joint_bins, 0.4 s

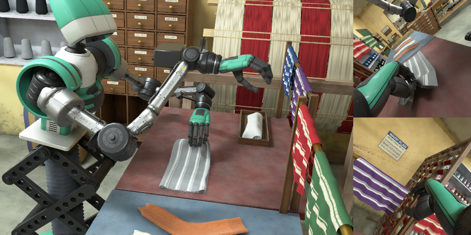R joints 73 23 -36 97 7 -69 39, 703 -122 1173, 71 0 -70, 70 -1 71, 32, tips 15 24 124, 21 70 125, 4 70 125, -13 71 122, -27 73 110. L joints 49 36 -39 95 94 -76 -55, 487 59 860, -2 -25 -97, 3 97 -25, 1, tips 16 -43 122, 21 -58 124, 4 -59 125, -13 -55 122, -28 -58 109. Torso joints 210. Base. Camera 641 -1246 1513, -15 91 -39, 98 18 3

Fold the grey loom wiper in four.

128 128 128 128 128 128 128 85 128 128 128 128 128 128 128 128 128 128 128 128 128 128 128 129 127 128 128 128 127 129 0 128 128 128 128 128 128 128 128 128 128 128 128 128 128 128 128 128 128 128
